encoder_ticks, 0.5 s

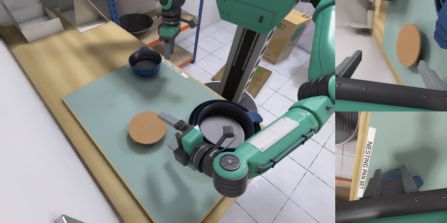R joints 95 45 -99 128 -97 80 -25, 465 -147 132, 12 5 -99, 94 32 13, 36. L joints 67 21 -58 44 129 -82 3, 758 92 137, -14 -93 -33, 5 33 -94, 110. Torso joints 597. Camera 974 273 601, -47 -39 -79, -64 77 0
3132,2561,924,3502,942,2958,1758,36,2813,2290,1388,2554,3518,1120,2081,110,597

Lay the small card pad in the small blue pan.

3127,2758,899,3600,898,2976,1892,36,2788,2249,1396,2492,3515,1122,2027,110,601
